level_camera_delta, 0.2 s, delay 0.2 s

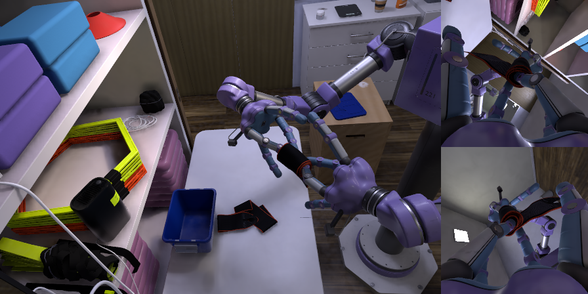R 100 594 576, 53 22 -82, 81 16 56, 3, tips 0 -10 183, 115 0 177, 1 12 183, -115 0 177. L 143 596 515, -53 23 81, -85 -17 -51, 4, tips 0 12 181, 132 0 169, 0 -12 182, -135 0 166. Camera 1140, -10 69 71, 99 15 0

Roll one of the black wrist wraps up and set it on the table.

R500500500500500500497t500515492i499500500m500481490r500500500 L499500498500500500496t500488494i497500502m500518490r512500507
